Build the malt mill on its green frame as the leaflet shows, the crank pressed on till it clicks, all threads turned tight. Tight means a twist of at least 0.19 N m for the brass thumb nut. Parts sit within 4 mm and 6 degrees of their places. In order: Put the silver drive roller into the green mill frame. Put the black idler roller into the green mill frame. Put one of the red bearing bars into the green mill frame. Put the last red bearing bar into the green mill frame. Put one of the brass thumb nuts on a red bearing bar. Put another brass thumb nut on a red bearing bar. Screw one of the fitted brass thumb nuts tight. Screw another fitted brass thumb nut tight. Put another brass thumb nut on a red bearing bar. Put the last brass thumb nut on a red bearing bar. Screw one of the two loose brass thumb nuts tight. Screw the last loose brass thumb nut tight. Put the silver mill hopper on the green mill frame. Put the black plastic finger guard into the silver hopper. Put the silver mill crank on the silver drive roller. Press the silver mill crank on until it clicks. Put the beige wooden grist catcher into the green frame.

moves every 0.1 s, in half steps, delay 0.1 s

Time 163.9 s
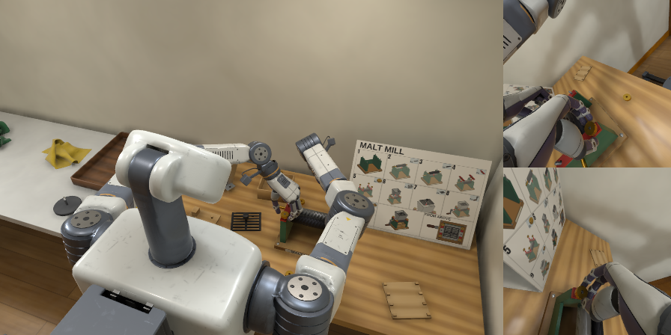C538 R558724479499600500575501434002t511541622i524568625m506548621r490543556l478542551e550670415 L516724472500600500416500555031t515476624i524430625m506431626r490460566l479461560e420664469

hold
hold
Rt507526488i496478493
Rt507526488
Rt504516493i497486496m498496498
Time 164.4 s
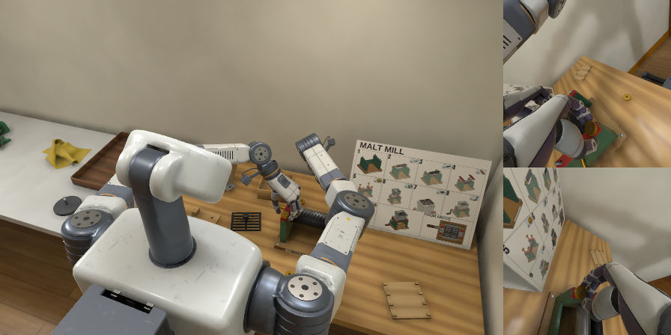C538 R557724479499600500575501434002t512541622i525567626m508548622r490543556l478542551e550670415 L516724472500600500416500555031t515476624i524430625m506431626r490460566l479461560e420664469

Rt501501498i500498499m499501500
Rt501495499i501502500m500504501
Rt502493499i501503500m501507501
Rt502489500i500506500m502516502r500499501l500499501
Rt502483502i499511499m502527503r500500503
